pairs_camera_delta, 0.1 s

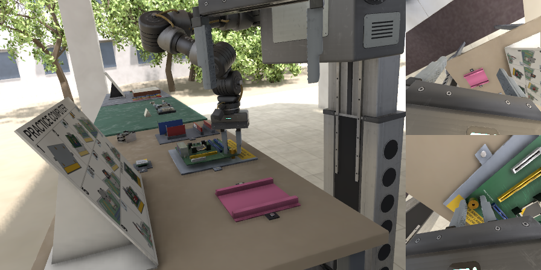R 94 45 925, 11 96 27, -97 4 25, 30. L 64 -69 340, 11 96 26, -91 -1 41, 110. Base. Camera 334, -11 -96 -26

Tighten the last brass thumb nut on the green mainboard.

R: position x=+0 y=+0 z=+0 rotation rx=-3.4 ry=-30.1 rz=-8.3 | L: position x=+0 y=+0 z=+0 | base forward=+0 left=+0 turn_left=+0.0
